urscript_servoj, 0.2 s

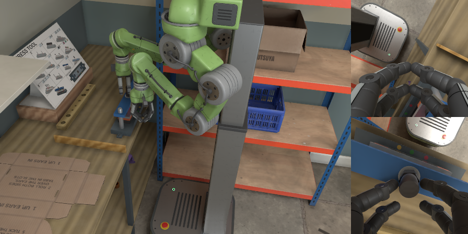R joints -18 -40 83 70 62 -150 -32, 393 -96 158, 0 0 -100, -38 93 0, 30, tips 18 -23 146, 18 23 147, -18 22 147, -18 -22 146. L joints -31 -65 73 107 114 155 -11, 252 97 162, 0 0 -100, 91 41 0, 0, tips 18 8 145, 18 -5 146, -18 -6 146, -18 7 146. Torso joints 762. Base. Camera -55 1106 985, 13 -78 -62, -98 -19 3
servoj([-0.3132, -0.6944, 1.4488, 1.2261, 1.0786, -2.6151, -0.5661]) # right
rq_move(195) # right
set_thumb([0.018, -0.023, 0.146]) # right
set_index([0.018, 0.023, 0.147]) # right
set_middle([-0.018, 0.022, 0.147]) # right
set_ring([-0.018, -0.022, 0.146]) # right
servoj([-0.5330, -1.1359, 1.2755, 1.8749, 1.9903, 2.6999, -0.1914]) # left
rq_move(255) # left
set_thumb([0.018, 0.008, 0.145]) # left
set_index([0.018, -0.005, 0.146]) # left
set_middle([-0.018, -0.006, 0.146]) # left
set_ring([-0.018, 0.007, 0.146]) # left
set_torso([0.762])
set_base([0.000, 0.000, 0.0000])

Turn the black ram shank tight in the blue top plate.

servoj([-0.3426, -0.7063, 1.4383, 1.2557, 1.0765, -2.6175, -1.0424]) # right
set_thumb([0.018, -0.024, 0.146]) # right
set_middle([-0.018, 0.023, 0.147]) # right
set_ring([-0.018, -0.022, 0.147]) # right
servoj([-0.5332, -1.1382, 1.2791, 1.8746, 1.9889, 2.7016, -0.1926]) # left
set_thumb([0.018, 0.005, 0.144]) # left
set_index([0.018, -0.001, 0.144]) # left
set_middle([-0.018, -0.002, 0.144]) # left
set_ring([-0.018, 0.003, 0.144]) # left
set_base([0.000, 0.000, 0.0002])
